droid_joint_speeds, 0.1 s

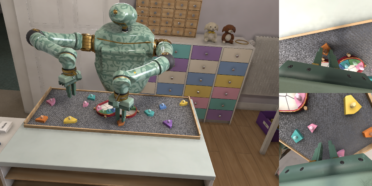R joints 126 52 -109 112 134 -101 29, 478 -242 79, 0 0 -100, 87 -50 0, 20. L joints 110 4 -102 57 135 -103 59, 611 31 43, 0 0 -100, -40 -91 0, 20. Torso joints 235. Base. Camera 1533 108 734, -86 1 -51, -3 100 6

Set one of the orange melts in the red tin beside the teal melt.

[0.00, -0.01, 0.00, 0.00, 0.00, 0.00, 0.01, 0.82, -0.01, 0.04, 0.00, 0.07, -0.03, 0.03, 0.01, 0.82, 0.000, 0.000, 0.000, 0.00]
